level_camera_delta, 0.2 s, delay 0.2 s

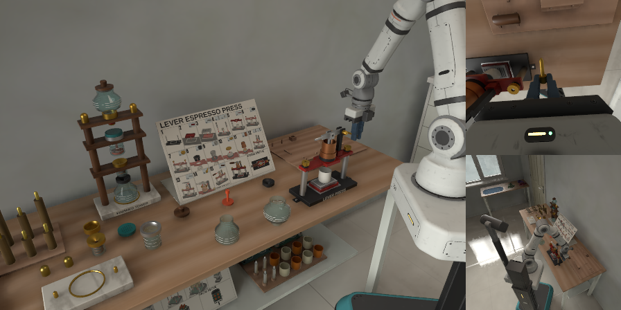R 456 561 1175, 1 100 0, 85 0 53, 13. Base. Camera 717, -1 47 88, 100 2 0

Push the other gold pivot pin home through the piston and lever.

R481428425499500500487
